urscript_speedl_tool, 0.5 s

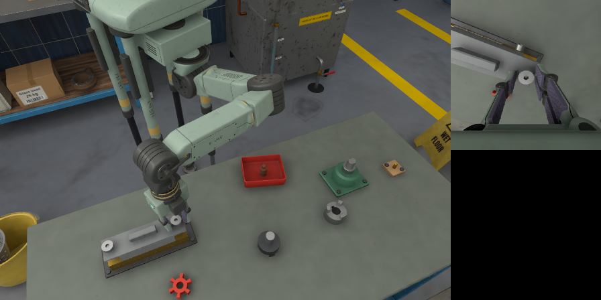R -145 713 368, 0 100 0, 73 0 68, 36. Base. Camera 1670, -2 77 64, 100 2 0

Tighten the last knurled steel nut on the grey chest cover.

speedl(in_tool([0.000, 0.000, -0.001, 0.00, 0.00, -2.06]), a=5)
rq_move(178)
set_base([0.000, 0.000, 0.000])
